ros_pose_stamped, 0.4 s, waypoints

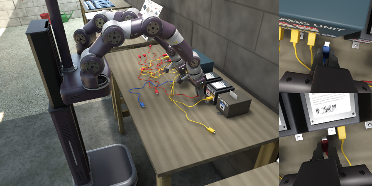R 591 -250 49, 29 1 -96, 1 -100 0, 16. L 587 -72 50, 37 1 -93, 0 -100 -1, 16. Base. Camera 29 -1123 732, 21 81 -55, 96 -29 -6
right_pose: {position: {x: 0.5912, y: -0.2503, z: 0.0491}, orientation: {x: -0.989, y: -0.004, z: -0.145, w: 0.003}}
right_gripper: {position: 0.0160}
left_pose: {position: {x: 0.5871, y: -0.0718, z: 0.0501}, orientation: {x: -0.982, y: 0.003, z: -0.191, w: 0.005}}
left_gripper: {position: 0.0159}
base: {forward: 0.0000, left: 0.0000, turn_left: 0.000}

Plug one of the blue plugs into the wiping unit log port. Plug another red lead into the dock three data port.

right_pose: {position: {x: 0.6041, y: -0.2516, z: 0.0497}, orientation: {x: -0.989, y: -0.004, z: -0.144, w: 0.003}}
right_gripper: {position: 0.0000}
left_pose: {position: {x: 0.5990, y: -0.0724, z: 0.0488}, orientation: {x: -0.981, y: 0.006, z: -0.193, w: -0.001}}
left_gripper: {position: 0.0000}
base: {forward: 0.0002, left: 0.0000, turn_left: 0.000}
